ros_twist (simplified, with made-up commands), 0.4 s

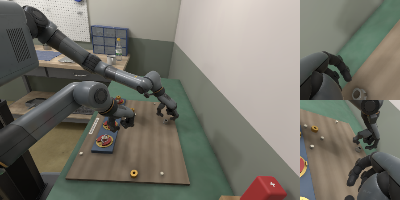R 501 -65 109, 0 0 -100, 77 64 0, 7, tips 17 30 108, 25 62 109, 6 44 75, -13 40 67. L 720 106 43, 3 0 -100, -94 34 -3, 21, tips 17 -20 107, 26 -72 109, 6 -44 75, -13 -40 67. Base. Camera 558 -513 512, 9 86 -51, 99 -4 10

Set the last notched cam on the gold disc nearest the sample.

right_twist: {linear: {x: 0.000, y: 0.000, z: 0.000}, angular: {x: 0.00, y: 0.00, z: 0.00}}
right_gripper: {position: 0.007}
right_thumb: {thumb_x: 0.000, thumb_y: 0.000, thumb_z: 0.000}
right_index: {index_x: 0.000, index_y: 0.000, index_z: 0.000}
right_middle: {middle_x: 0.000, middle_y: 0.000, middle_z: 0.000}
right_ring: {ring_x: 0.000, ring_y: 0.000, ring_z: 0.000}
left_twist: {linear: {x: 0.001, y: -0.002, z: -0.013}, angular: {x: 0.00, y: 0.00, z: 0.00}}
left_gripper: {position: 0.017}
left_thumb: {thumb_x: 0.000, thumb_y: -0.013, thumb_z: 0.000}
left_index: {index_x: -0.001, index_y: 0.013, index_z: 0.000}
left_middle: {middle_x: 0.000, middle_y: 0.000, middle_z: 0.000}
left_ring: {ring_x: 0.000, ring_y: 0.000, ring_z: 0.000}
cmd_vel: {linear: {x: 0.000, y: 0.000}, angular: {z: 0.000}}
